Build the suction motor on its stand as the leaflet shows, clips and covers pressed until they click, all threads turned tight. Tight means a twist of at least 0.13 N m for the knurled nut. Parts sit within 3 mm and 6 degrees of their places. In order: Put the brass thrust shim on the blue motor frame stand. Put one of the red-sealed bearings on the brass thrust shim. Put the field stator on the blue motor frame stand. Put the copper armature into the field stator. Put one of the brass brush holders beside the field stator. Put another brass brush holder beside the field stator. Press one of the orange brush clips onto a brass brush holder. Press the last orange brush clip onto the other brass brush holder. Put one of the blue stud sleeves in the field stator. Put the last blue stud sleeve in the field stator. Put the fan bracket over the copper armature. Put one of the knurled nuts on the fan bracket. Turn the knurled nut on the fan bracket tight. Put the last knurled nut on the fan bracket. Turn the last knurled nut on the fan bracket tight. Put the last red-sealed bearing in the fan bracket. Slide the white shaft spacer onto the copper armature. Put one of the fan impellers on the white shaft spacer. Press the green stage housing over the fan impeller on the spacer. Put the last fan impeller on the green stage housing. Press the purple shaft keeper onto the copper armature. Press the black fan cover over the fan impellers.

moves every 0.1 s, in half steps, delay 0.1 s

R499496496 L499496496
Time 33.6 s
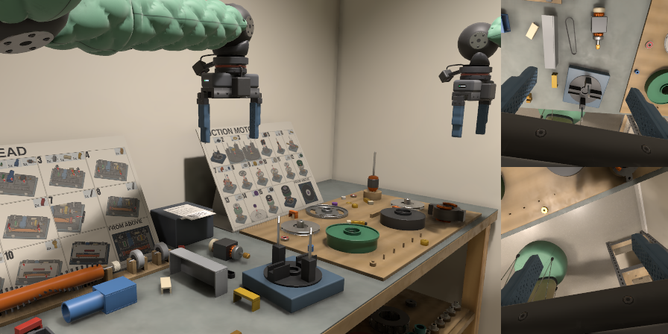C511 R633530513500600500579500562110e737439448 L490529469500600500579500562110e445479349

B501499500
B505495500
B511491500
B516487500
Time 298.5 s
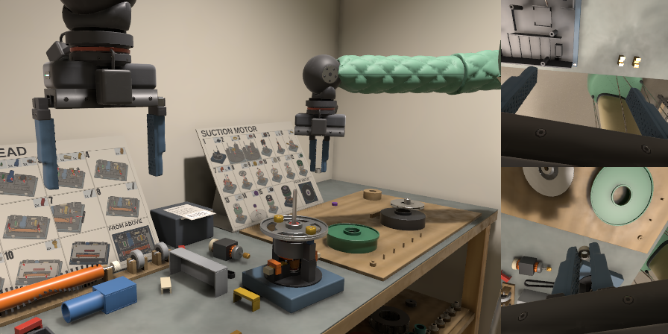C511 R539549495500600500597500476014e664488519 L459529373500600500579500562110e435442252

R467468399e428522496
R467466399
R464464396
R467466399
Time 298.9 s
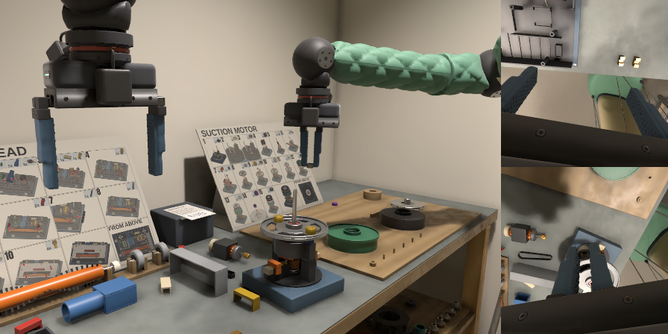C511 R531542473500600500597500476014e651491519 L459529373500600500579500562110e435443252

R467466399e413520488
R468468403e411516486
R471472415e416514485
R478478431
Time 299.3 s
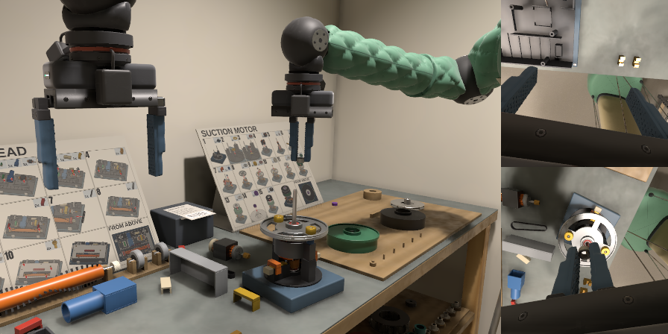C511 R523536453500600500597500476014e634496516 L459529372500600500579500562110e435443252

R488494458
R497514482
R503524495
R504526499
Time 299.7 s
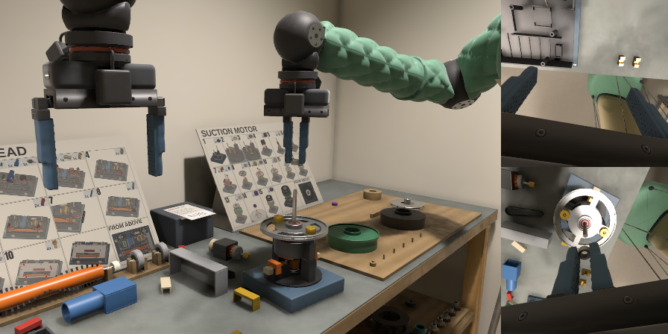C511 R521536445500600500597500476014e625499513 L459529373500600500579500562110e435443253

R504516499
hold
hold
R502512499
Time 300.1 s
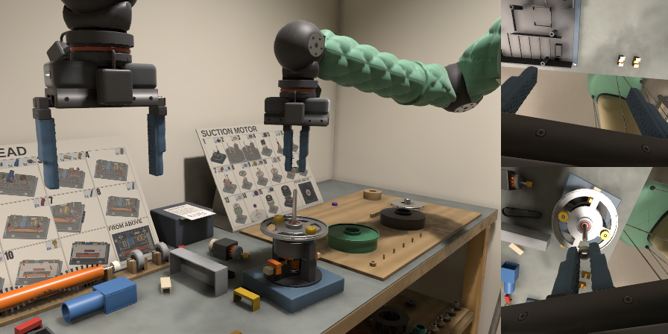C511 R521539445500600500597500476014e626500512 L459529373500600500579500562110e435443253

R502526499
R504532501
R504528501
R504522501
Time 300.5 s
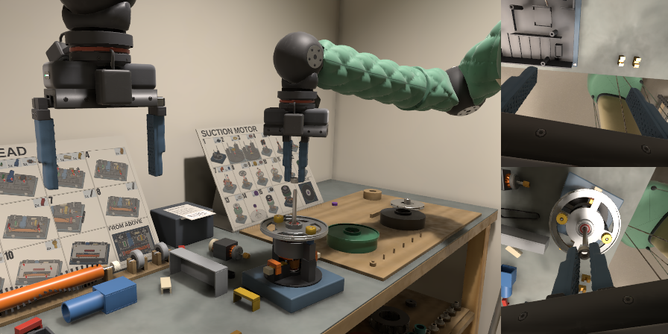C511 R521545445500600500597500476014e627502511 L459529372500600500579500562110e435443253

R502516499
R502518499
R503526497e496504495
R504538499
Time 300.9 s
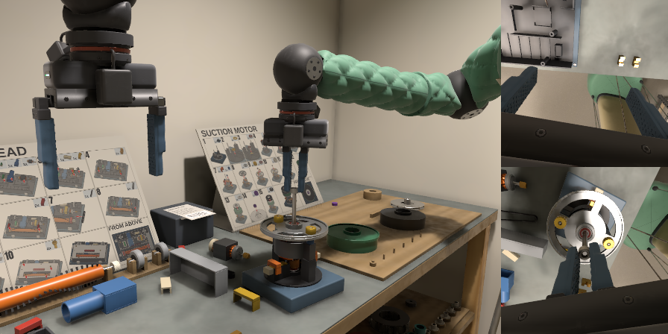C511 R521550445500600500597500476014e628504510 L459529373500600500579500562110e435443253

R502546501
R502550501
R504544499
R504534499
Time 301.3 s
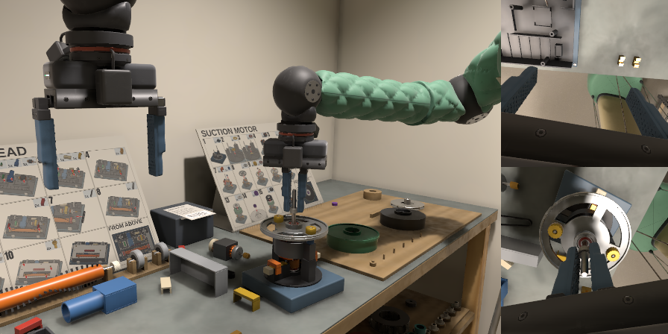C511 R521560445500600500597500476014e630507509 L459529373500600500579500562110e435443253

R502518499
R502508499
hold
hold
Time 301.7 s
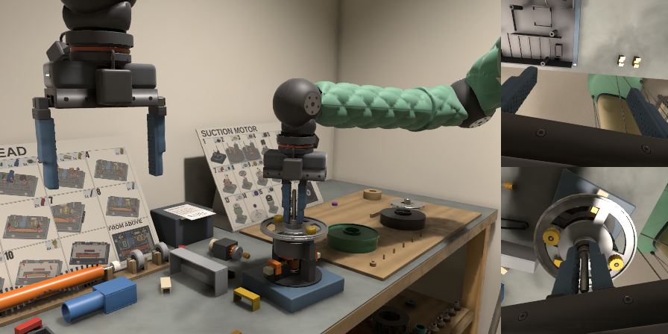C511 R521564445500600500597500476014e631509507 L459529373500600500579500562110e435443253

R504500499500500500510
hold
hold
R502496499
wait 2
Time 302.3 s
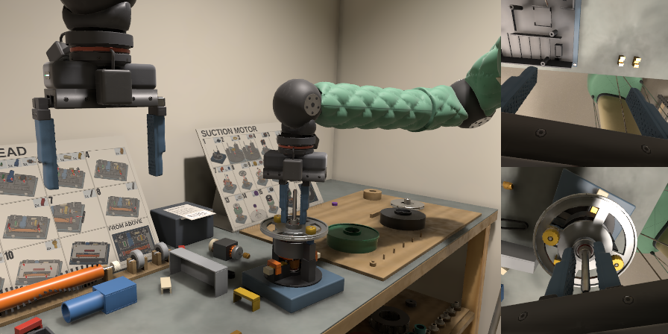C511 R521564445500600500597500476024e631510507 L459529373500600500579500562110e435443253

hold
hold
hold
R504498501
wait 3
R504482499e489490505
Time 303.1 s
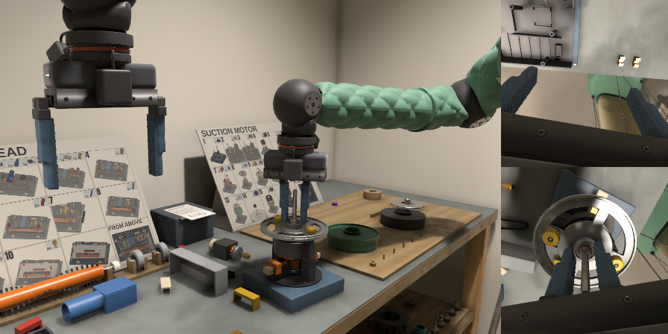C511 R521564445500600500597500476024e631509507 L459529373500600500579500562110e435443253

R502464501e486484510
R504444505e487476514
R504434515
R511450547
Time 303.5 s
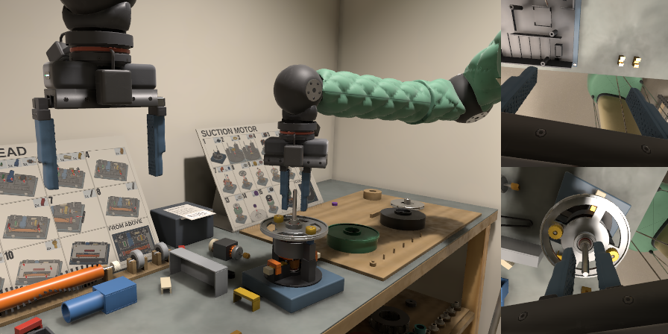C511 R521556446500600500597500476024e630507509 L459529373500600500579500562110e435443253

R517482578500500500503
R520510596
R521528600500500500504e547478518
R520536596e541482513
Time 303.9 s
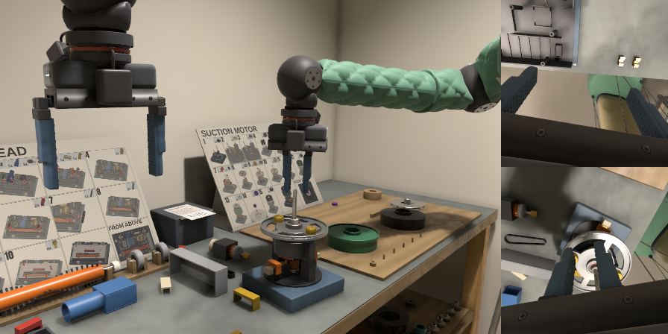C511 R524554462500600500597500476028e638501514 L459529373500600500579500562110e435443253

R519536601e540484509
R520534596e535486506
R520536596500500500503
R520536598
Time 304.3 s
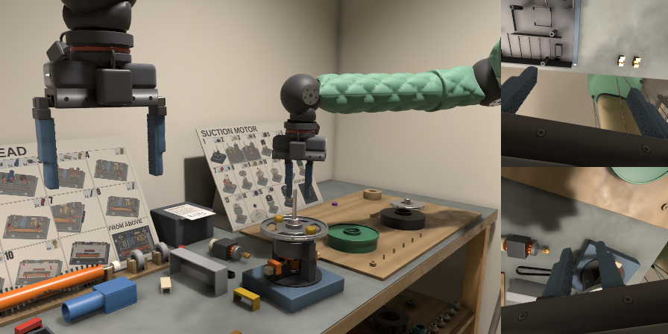C511 R527562483500600500597500476031e648497516 L459529373500600500579500562110e435443252

R519536601
R520536598
R520536596502500501503e509492504
R520536596e506490505
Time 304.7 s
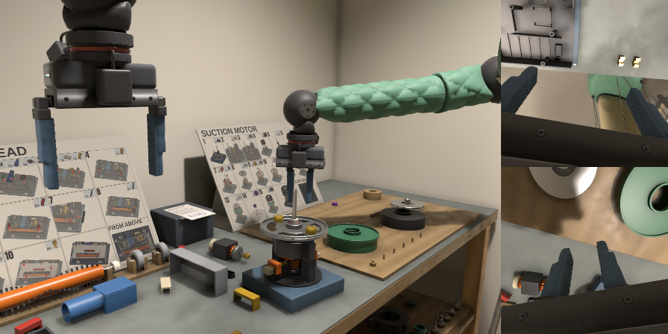C511 R530570504500600499597500476034e654495517 L459529373500600500579500562110e435443252

R518534599
R517532587
R514526571500500500500
R511528547
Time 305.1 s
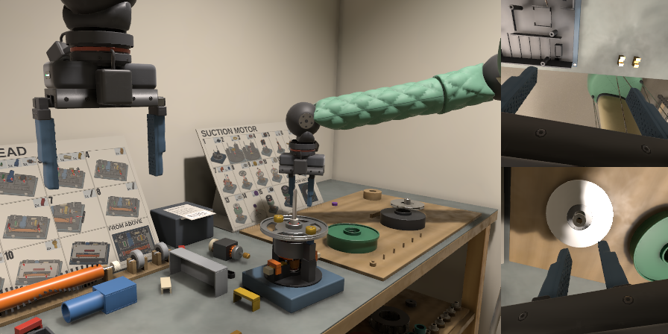C511 R533578523500600500597500476034e657493517 L459529373500600500579500562110e435443252

R506526521
R504516505
hold
R502496499
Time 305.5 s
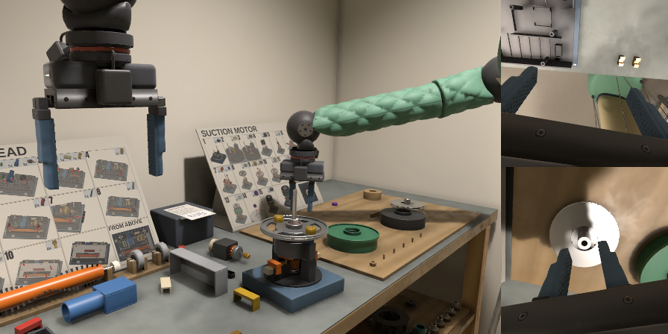C511 R534582528500600500597500476034e657495517 L459529373500600500579500562110e435442252

hold
R502500499
R502510499
R502524499
R502536499
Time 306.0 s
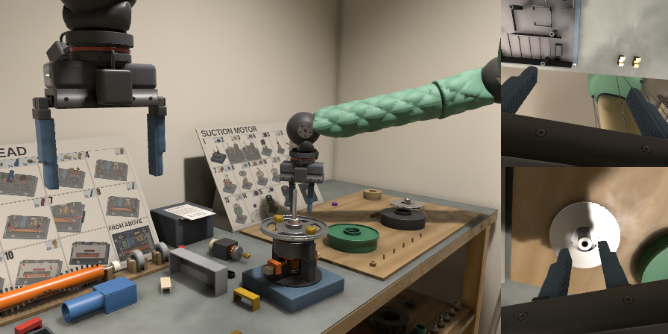C511 R534584528500600500597500476034e656495516 L459529373500600500579500562110e435443252

R504538499e479516493
R503530497e482512495
R504522499e484510496
hold
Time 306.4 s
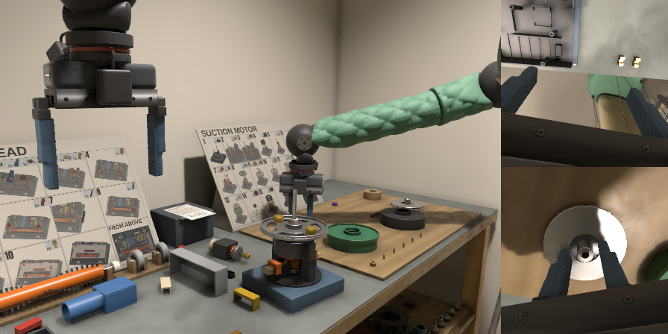C511 R534591527500600500597500476034e655498515 L459529373500600500579500562110e435443252

hold
hold
R502498499500500500466
hold
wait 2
